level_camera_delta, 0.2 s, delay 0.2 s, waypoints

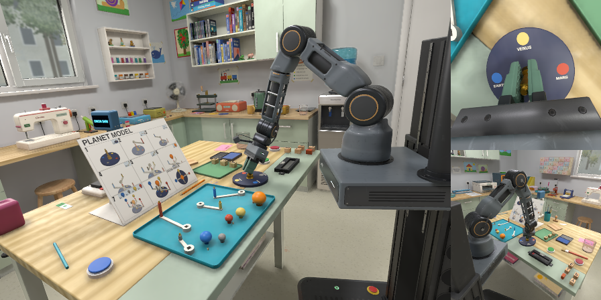R 65 387 997, -48 86 -17, -34 0 94, 10. Base. Camera 437, -2 28 96, 100 8 0

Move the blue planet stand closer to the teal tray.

R501503501500500500520 B500500500
